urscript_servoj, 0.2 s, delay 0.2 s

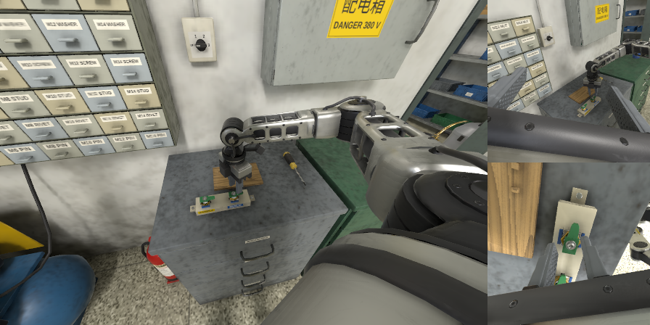R joints 79 57 -92 106 -99 81 141, 424 -254 79, 1 0 -100, -100 0 -1, 32. L joints 38 55 27 117 -55 81 -32, 331 256 512, 38 -92 -7, -87 -33 -37, 110. Torso joints 466. Base. Head -37 40. Camera 108 -51 499, 61 -46 -64, -60 -80 0
servoj([1.3799, 0.9911, -1.6027, 1.8551, -1.7292, 1.4121, 2.4526]) # right
rq_move(180) # right
servoj([0.6707, 0.9531, 0.4676, 2.0449, -0.9554, 1.4099, -0.5626]) # left
rq_move(0) # left
set_torso([0.466])
set_base([0.000, 0.000, 0.0000])
set_head([-0.6451, 0.6980])

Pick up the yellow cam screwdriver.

servoj([1.3851, 1.1449, -1.5823, 1.7622, -1.6830, 1.4081, 1.9046]) # right
rq_move(152) # right
set_base([0.000, 0.000, -0.0002])
